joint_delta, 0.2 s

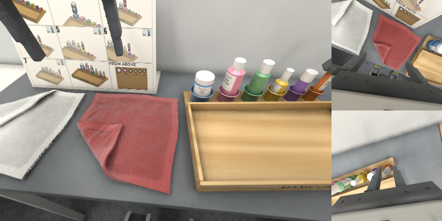R joints 109 71 -88 102 -90 91 -148, 471 -365 120, 35 0 -94, -2 -100 0, 31. L joints 131 45 -92 111 -53 104 -96, 327 164 200, 0 0 -100, 23 -97 0, 110. Torso joints 227. Base. Head 6 47. Camera 119 8 300, 68 7 -73, 10 -99 0

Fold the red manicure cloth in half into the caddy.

R549468496485528546553503 L511499487505506491581496 T501 E499500
